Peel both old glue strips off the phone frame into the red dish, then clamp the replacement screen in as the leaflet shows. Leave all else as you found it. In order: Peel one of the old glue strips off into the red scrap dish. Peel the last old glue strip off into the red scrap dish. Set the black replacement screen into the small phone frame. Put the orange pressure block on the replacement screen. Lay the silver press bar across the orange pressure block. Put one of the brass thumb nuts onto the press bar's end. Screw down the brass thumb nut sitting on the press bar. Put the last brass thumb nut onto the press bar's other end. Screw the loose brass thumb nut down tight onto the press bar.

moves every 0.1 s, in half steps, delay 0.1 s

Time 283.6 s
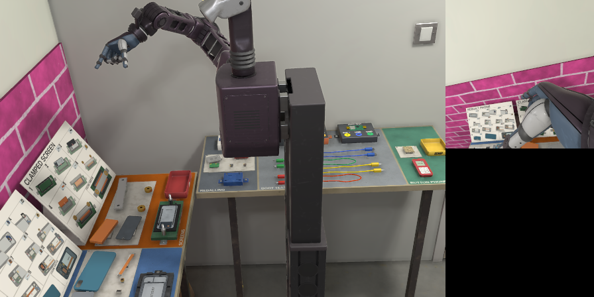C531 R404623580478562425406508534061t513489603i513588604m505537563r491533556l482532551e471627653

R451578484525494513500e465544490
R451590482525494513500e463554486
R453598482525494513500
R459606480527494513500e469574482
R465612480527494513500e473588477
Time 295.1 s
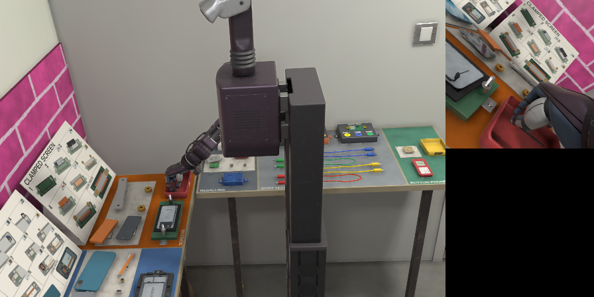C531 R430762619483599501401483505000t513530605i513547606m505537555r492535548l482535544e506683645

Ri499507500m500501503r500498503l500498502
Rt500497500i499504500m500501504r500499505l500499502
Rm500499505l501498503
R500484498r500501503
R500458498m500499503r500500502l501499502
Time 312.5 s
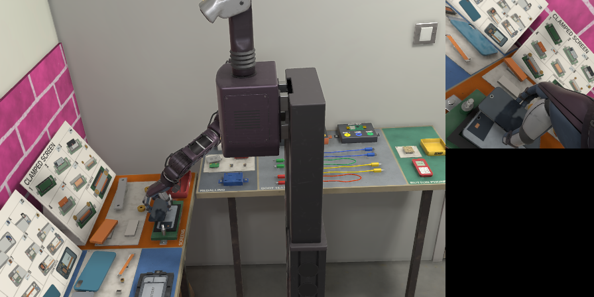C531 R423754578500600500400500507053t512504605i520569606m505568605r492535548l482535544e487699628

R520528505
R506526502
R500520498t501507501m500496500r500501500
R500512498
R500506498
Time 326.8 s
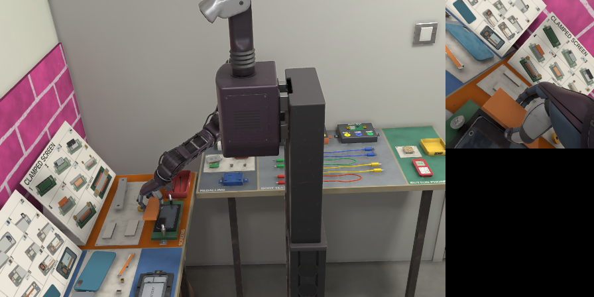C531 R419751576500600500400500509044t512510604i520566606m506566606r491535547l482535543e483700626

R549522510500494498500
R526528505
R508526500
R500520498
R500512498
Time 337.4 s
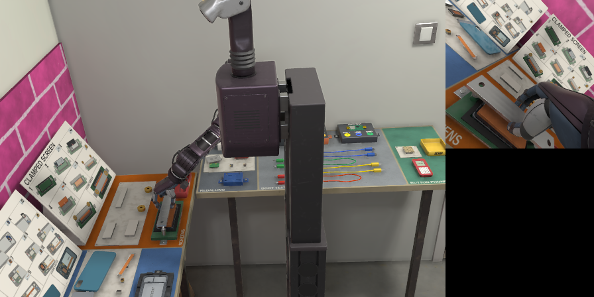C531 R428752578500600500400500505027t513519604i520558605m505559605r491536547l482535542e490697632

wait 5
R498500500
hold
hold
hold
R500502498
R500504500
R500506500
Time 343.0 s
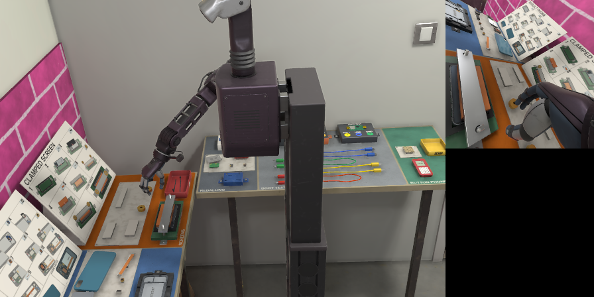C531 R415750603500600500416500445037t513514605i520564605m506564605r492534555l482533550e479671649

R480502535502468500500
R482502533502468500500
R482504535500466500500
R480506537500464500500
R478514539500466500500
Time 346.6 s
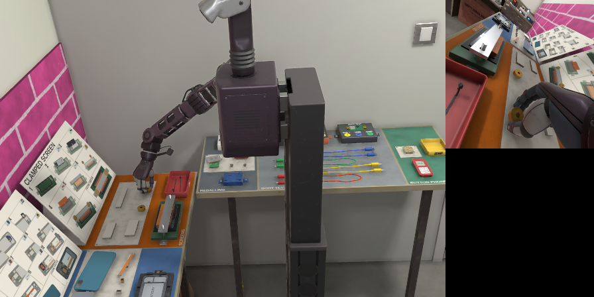C531 R404765624500600500453500412024t513520605i520556606m506557606r492534555l482533550e464681636

Rt501511497i499497498m500496498r500500499l500500499
R500500498t501517496i499495498m500494498r500500497l501500498
Rt501517496i499494499m499493498
Rt501515496i499493498m499493497l501500498
Rr500500498l501500498
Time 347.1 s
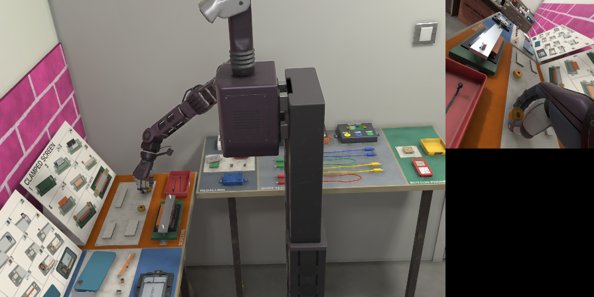C531 R404765625500600500453500412022t513522604i520555605m505557605r492534553l483533548e464681636

Rm500492497r500500498
Rr500500498l500500498
R502498498
Rr500500498l500500498
R502494498
R502486498
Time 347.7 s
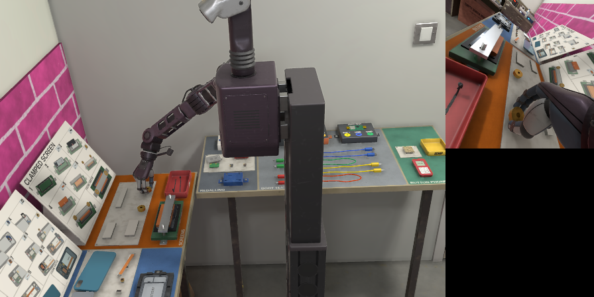C531 R404765625500600500453500412021t513522604i520555605m505557605r492534550l482533545e464681636

R504472496500494500500r500501498l500501499
R508458492500486500500
R517448483500478500500
R529442473500472500500
R536446464500466500500
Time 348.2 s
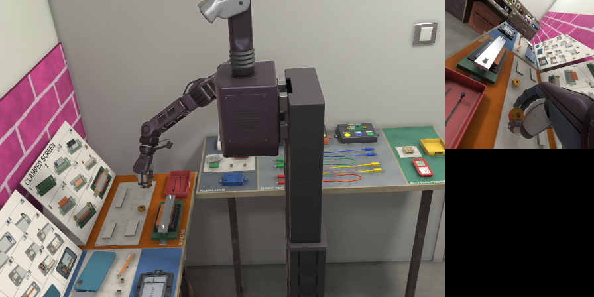C531 R407756622500600500463500407022t513522604i520555605m505557605r492534548l482534544e466676641

R542456460500464500500e511468523
R542472458500464500500e505476516
R540486460500464500500
R538494460500462500500
R538496460500462498500
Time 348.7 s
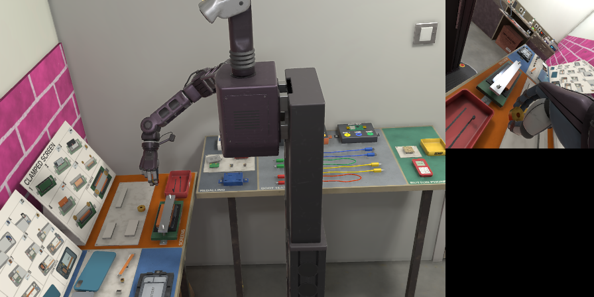C531 R416748613499600501494501400022t513522604i520555605m505557605r492534548l482534544e469669647

R538498460500464498500
R538500462500464500500
R538502464500464500500
R536502464500466500500
R529504471500472500500
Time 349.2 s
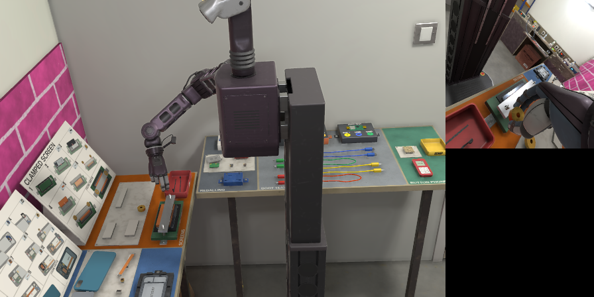C531 R426749603500600501526501403022t513522604i520555605m505557605r492534548l482534544e469670646

R521508479500480498500
R511510487500490498500
R506510492
hold
R502502498500500500500
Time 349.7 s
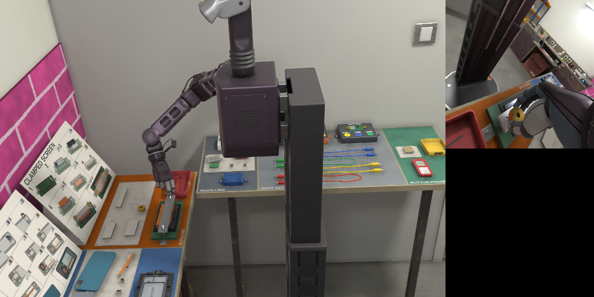C531 R429751600500600500537500407022t513522604i520555605m505557605r492534548l482534544e467671644

hold
R500500498
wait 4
R502500500
R502500502
R502502502
R502504502
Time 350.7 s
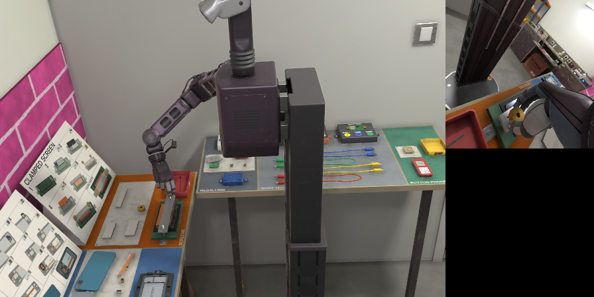C531 R429751600500600500537500407022t513522604i520555605m505557605r492534548l482534544e467672644

R502506500
R500506498
hold
Rt500514496r499501499l500501499
R502498498
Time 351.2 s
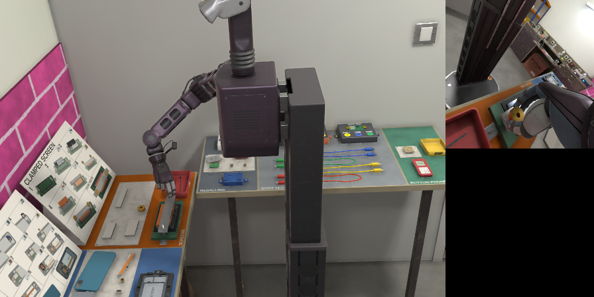C531 R429753600500600500537500407022t513522604i520555605m505557605r492534548l482534544e467673644

hold
hold
R500502498
R500504498
R502506498
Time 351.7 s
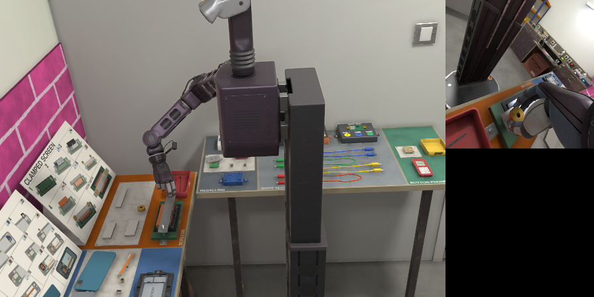C531 R429753600500600500537500407022t512522604i520555605m505557605r491535547l482535543e467673644

R502506498t501511497i499495499m500494498r500501500
Rt500504499i500498499m500498499r500501500
Rt500499500i500501500m500501500r500499500
Rt500497500i500503500m500503500r500499500
Rt500496500i500505500m500505500
hold
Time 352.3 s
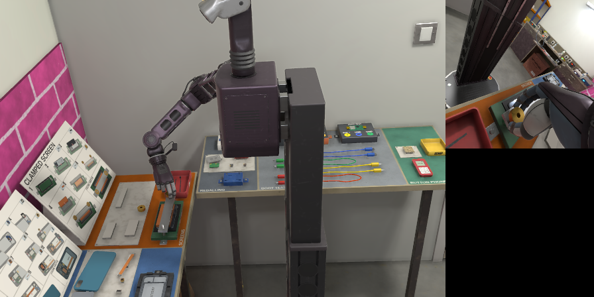C531 R429754600500600500537500407025t512520604i520556605m505558605r491535547l482535543e467673643

Ri500503500m500502500r500500502l500499502
Rt501499500i500502500r500499503l500498505
Rr500499506l500499503
hold
Rl501500501
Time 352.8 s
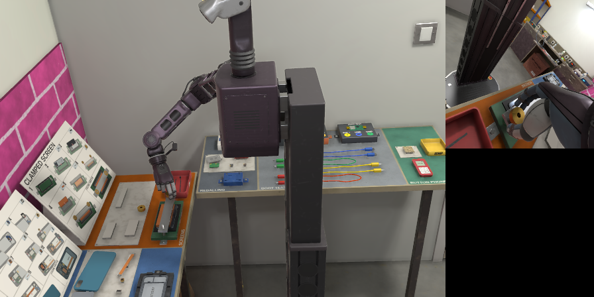C531 R429754600500600500537500407033t512517604i520561605m505562605r491534550l481533546e467673643

Rr500500502
Rr500500502l500500501
Rl500500501
R500498494l500500501
R501496488r500500501l500500501
R509496486l500500501
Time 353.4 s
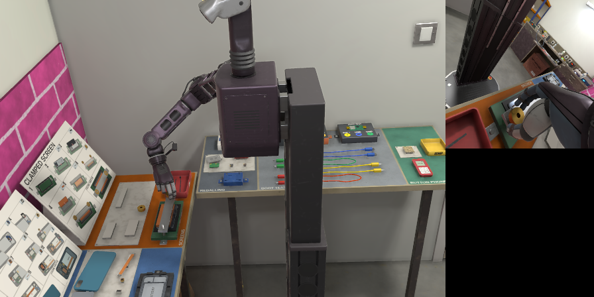C531 R429754600500600500537500407033t513517604i520561605m505562605r491534555l482533548e467673643

R523498489l500500501
R531500488l501500501
R531500478t500504500
R518498469t500505500e498498500
R502498464t499506499l500500501
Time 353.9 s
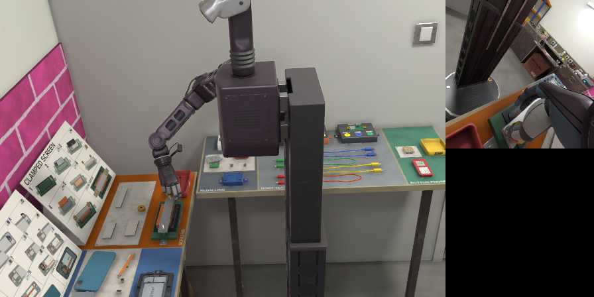C531 R435754596500600500537500407036t514513605i520561605m505562605r491534556l482533549e469673644

R486500467t498505499
R473500473
R465500488t494501500
R462500504t495498501
R471500517t496495501
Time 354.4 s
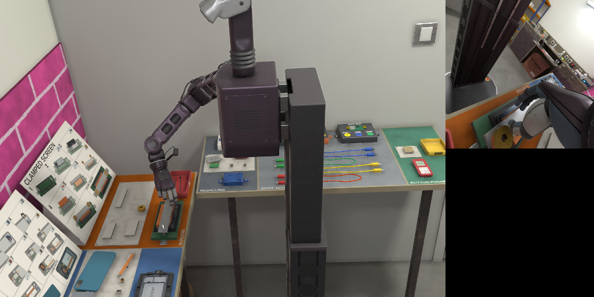C531 R430754590500600500537500407027t513522603i520561605m505562605r491534556l482533550e465674642

R483502529t498494501
R500502532t500494501
R514500531t501494501
R525500521t503496500
R534500508t505498500
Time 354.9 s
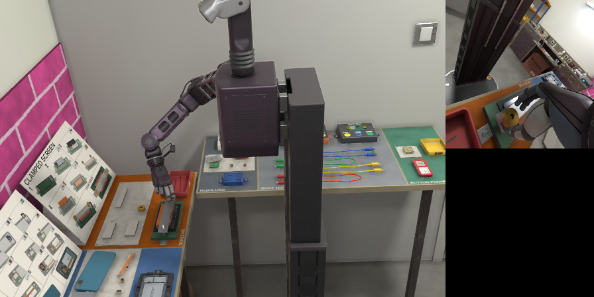C531 R429754598500600500537500407035t508515605i520561605m505562605r491534556l482533550e465674642

R534500492t505501500
R529498479t505503500
R518498469t503505500
R504500464t501506500
R488500467t499506499
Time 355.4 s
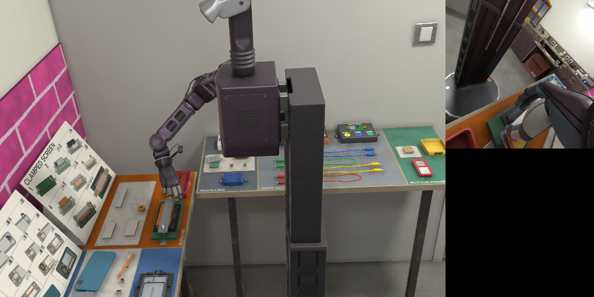C531 R435754595500600500537500407036t516513605i520561605m505562605r491534556l482533550e469673644

R473500473t497505499
R465500488t494502499e473502483
R462500504t493498500
R469500520t494495501
R481502529t497493501
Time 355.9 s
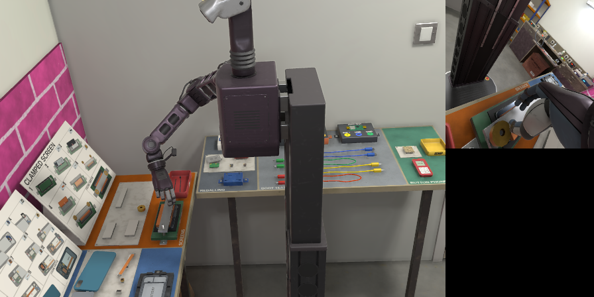C531 R429754591500600500537500407026t512523603i520561605m505562605r491534556l482533550e464674641

R498502532t499492501
R514500531t501493501
R525500523t503496501
R534500508t504498501
R534500492t505501501
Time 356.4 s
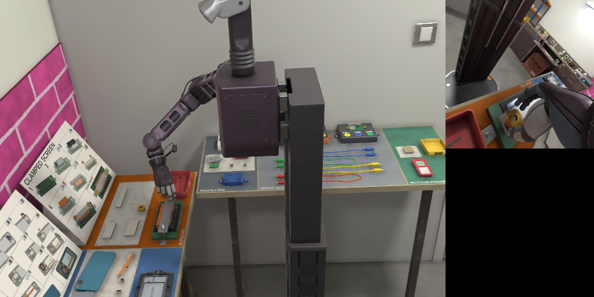C531 R430755598500600500537500407037t509513605i520561605m505562605r491534556l482533550e466673643

R529500479t504503500
R518500469t503505500
R504498464t501507499
R486498467t499507499
R473498473t497506499
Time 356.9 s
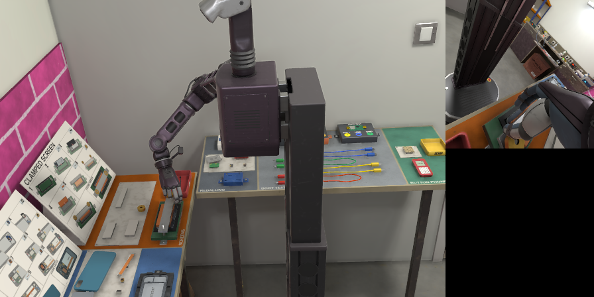C531 R435755593500600500537500407034t517515605i520561605m505562605r491534556l482533550e469674644

R465500488t495502500
R462502504t494498500
R469502520t495496500
R482500531t496493501
R498500534t499492501
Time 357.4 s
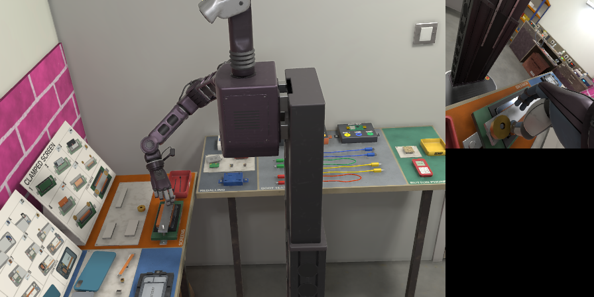C531 R428755593500600500537500407027t510522603i520561605m505562605r491534556l482533550e464675640

R514500531t501493501
R525500521t503495501
R534500508t505498501
R534500492e515490513
R529500481t504503500
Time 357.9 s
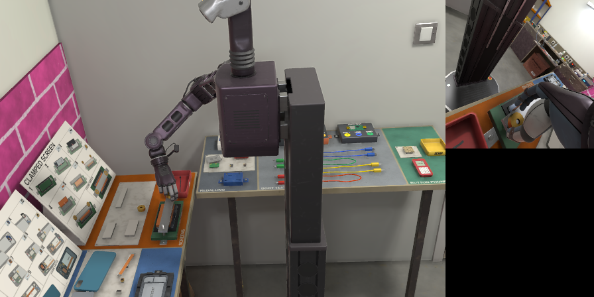C531 R432755598500600500537500407038t511511605i520561605m505562605r491534556l482533550e468674643

R516498469t503505500
R504500464t501506499
R488500465t499506499
R473498473t496506499
R463498488t494503499
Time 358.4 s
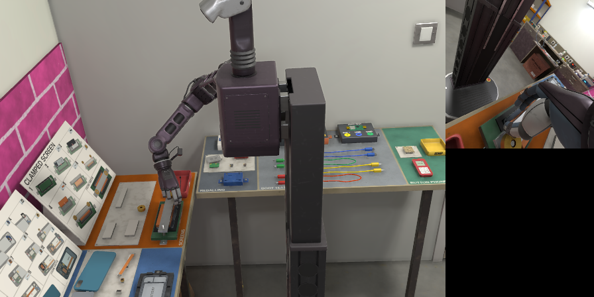C531 R434755591500600500537500407031t518518604i520561605m505562605r491534556l482533550e468674643

R462500504t493499500
R469502520t494496501
R480502531t496493501
R496502534t499492501
R514500531t501493501
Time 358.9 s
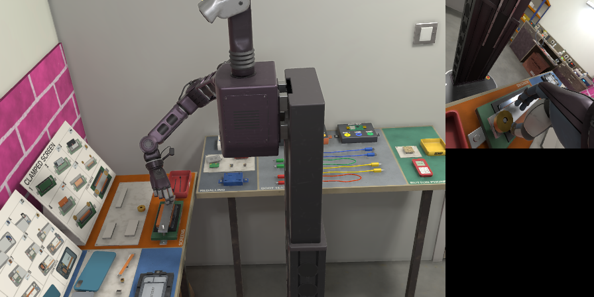C531 R427755595500600500537500407030t509519604i520561605m505562605r491534556l482533550e464675640

R519498521t503495501
R512498509t505498501
hold
Rt502503500
hold
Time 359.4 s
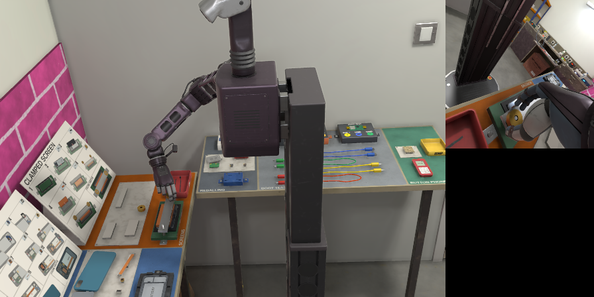C531 R430755599500600500537500407036t512513605i520561605m505562605r491534556l482533550e467674642

Rt500503499
Rt500503499
Ri500496500m500495500
R498500502t500501500
R496500506m500495500
R498500506i500496500m500495500
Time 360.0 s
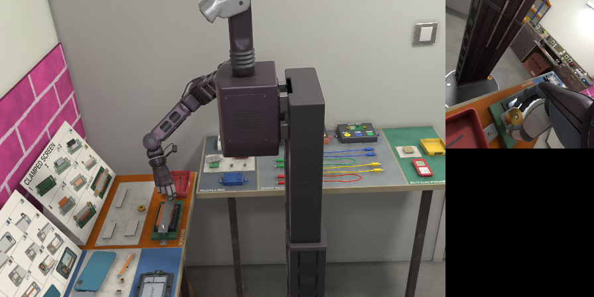C531 R429755599500600500537500407030t513515604i520558605m505558605r491534556l482533550e467674642

R500500502500504500500m500495500
R500500500500524500500i500496500m500501500
R500500500500548500500t500505500i499500500m500498499
R500500500500562502500t501512498i499497499m500495498r500500498l500500498e535484526
R500498500500566502500t501519496i499493498m500491497
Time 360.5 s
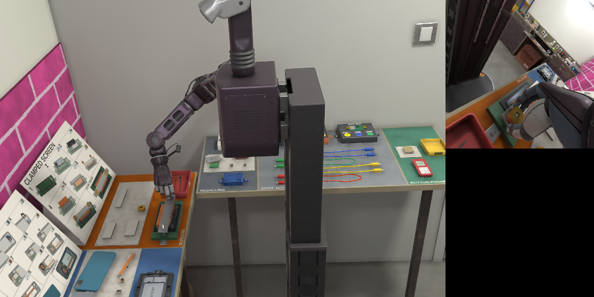C531 R429755600500600500517500401026t513518604i520556605m505556605r491534556l482533550e469674644

R500498500500566500500t502520494i499490497m500489495r500500497l501500498
R500498498500566500500l501501498
R500500500500566500500t501520494i498488497m499486495r500500498
R500500500500566500500r500500498l500500498
R502498500500562500500r500500498l500500498e525494511
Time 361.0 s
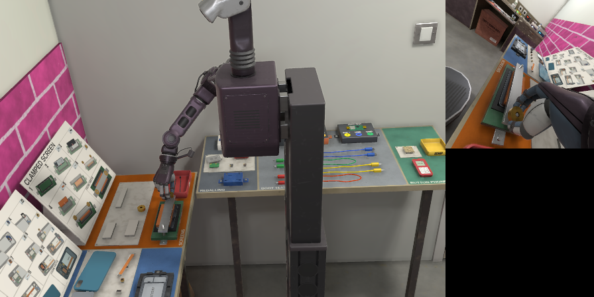C531 R429756600500600500460500408022t513521604i520555605m505555605r492534552l482534547e477670649

R502498498500560500500r500500498e542514506
R500500498500560500500
R500500498500564502500i499490497r500501498l500501498
R500498500500566502500
R500498500500566500500
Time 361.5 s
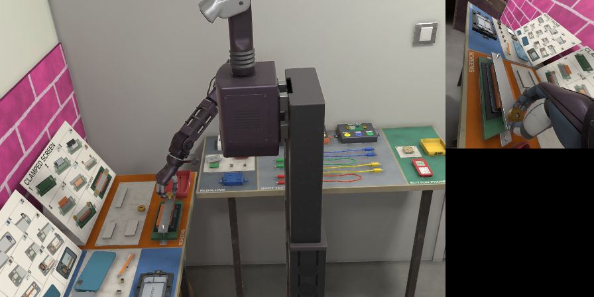C531 R429755600500600500419500442021t512521604i520554605m505555606r492534549l482534544e488674650

R500500502502548500500t503521493r500501499l500501499
hold
hold
hold
R500498500500500500500t501512497i498494498m500492497
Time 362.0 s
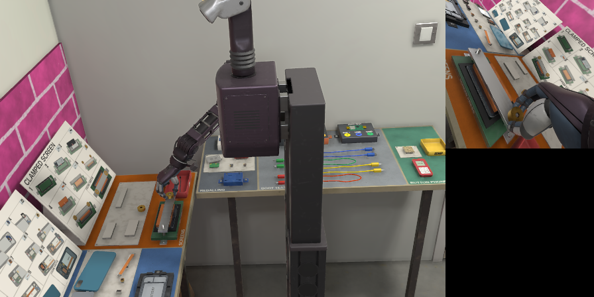C531 R429755600500600500406500465021t513521604i521554605m505555606r492535548l482536543e497681646

Rt500502500i500499500m500499500
Rt499498500i500501500m500502500
Rt499497500i500503500m500504500
Rt499493499i500508499m500509499r500500501l500499501
R500500498i499509499r500500503l500498504
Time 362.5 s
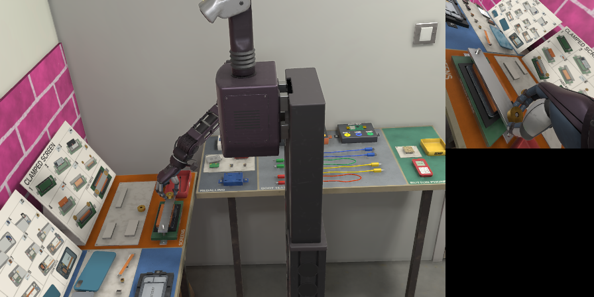C531 R429755600500600500406500465028t513518604i521558606m505559606r492535548l482536543e497681646

Rt500497500i499506500m500504500r500499503l500499503
Rm500501500r500498503l501498503
R500500496500492500500t500501501i500500501r500498503l501499503
R500500496500474500500i500499500l501499503
R500500498500456500500r500500502
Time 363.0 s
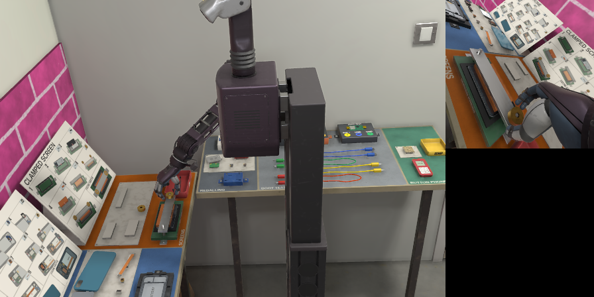C531 R429755600500600500408500461039t513514605i520565606m505565605r492533553l482533548e496681646

R500500498500442500500
R500500498500434500500r500500501l500500501
R500498500500434500500r500500501e428450510
R498498504502440500500r500501501
R500498502502440500500
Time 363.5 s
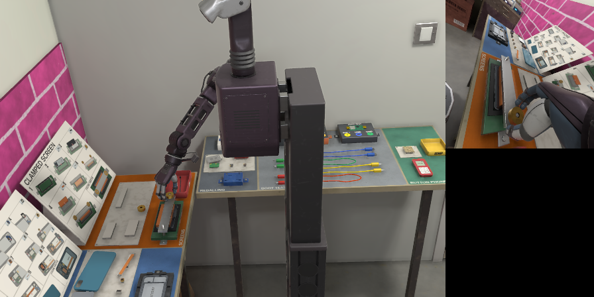C531 R429756600500600500439500421038t513514605i520564605m505565605r492533555l482533550e483670651

R502498498500432500500
R502498494498424498500
R500498494498432500500
R500498494500446500500
R500498496500470500500
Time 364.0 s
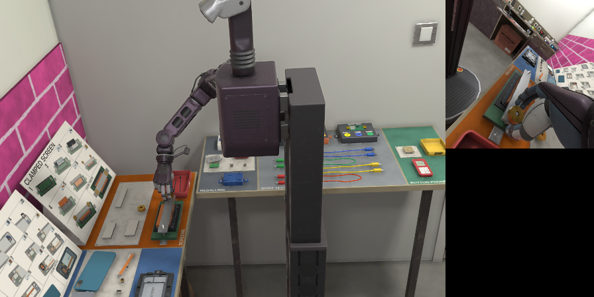C531 R429755600500600500491500400038t513514605i520564605m505565605r492534555l482533550e475671648

R502500498500488500500
R502500500
hold
hold
Rt500505500i500495500m500495500
R502500496
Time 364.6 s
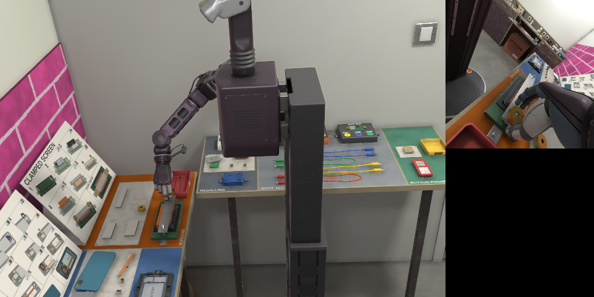C531 R429755600500600500501500400038t513514605i520564605m505565605r492534555l482533550e473672647

Rt500506500i500495500m500495500
Rt500505500i500495500m500495500
Rt500505500i500495500m500495500
R500498498500504500500t500500499i500495500m500495500
R500498498500526500500t500503499i500499500m500499499
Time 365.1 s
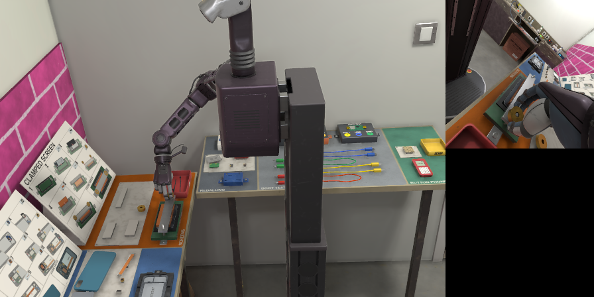C531 R429755600500600500500500400025t512520605i520557605m505557606r492534555l482533550e473672647

R500500498502552500500t501512497i499496499m500496498r500500499l500500499
R502500500502566500500t502521494i499492497m500493497r500500497l500500498
R502498500500570500500t504525492i498489496m500490496l501500498e519478517
R502498498500566500500r500500498l501500498
R500498496498562500500t509522493i498489497m499489496r500500498l501500498e530502508
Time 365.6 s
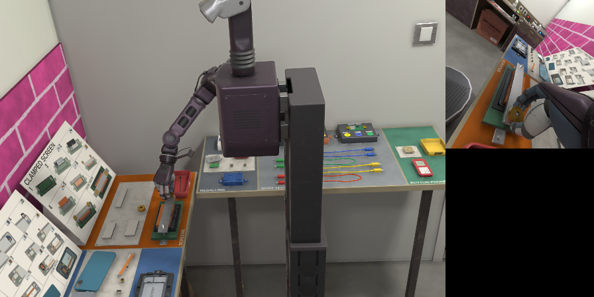C531 R429756600500600501460501408021t508522604i521556605m506556605r492534553l482533548e478669650

R500498494498562500500t510522493r500500498l500500498
R500498496500566500500t513523493r500500498l500500498e574550492
R500498496500570502500
R498498500500572502500t516524492m499488495r500500498l500501498
R494498504502556502500
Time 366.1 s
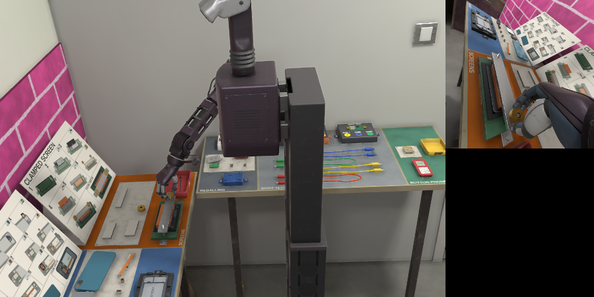C531 R429756599501600500418500443021t509522604i521553605m506557605r492534550l482533546e491676649

R494498504502530500500
Ri498493497m499485494r499501499l500501499
hold
hold
Rt508517495i498494498m499490496
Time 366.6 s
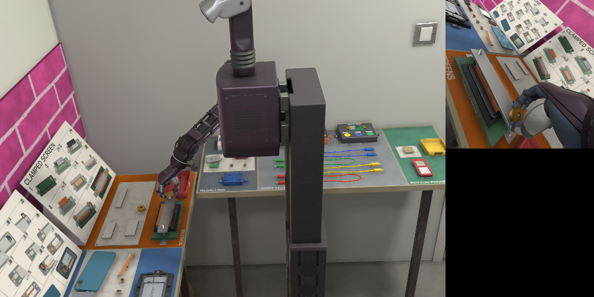C531 R429755599500600500406500465021t510522604i522554605m505558606r492534548l482534544e497682646

Rt502505499i499498500m500497499
Rt500499500i500501500m500501500
Rt500497500i500503500m500504500
Rt500495500i500505500m500506500r500500501l500500501
Rt501493500i499508500r500500503l500500502
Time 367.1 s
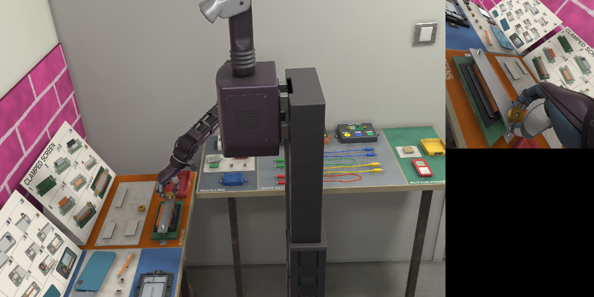C531 R429755600500600500406500465026t510519605i522556605m505559606r491535548l482534544e497682646

Rt502495500i498507500r500499503l500499502
Rt502498500i498504500r500500502
Ri499501500r500500502l501498503
hold
R498496498r500500502
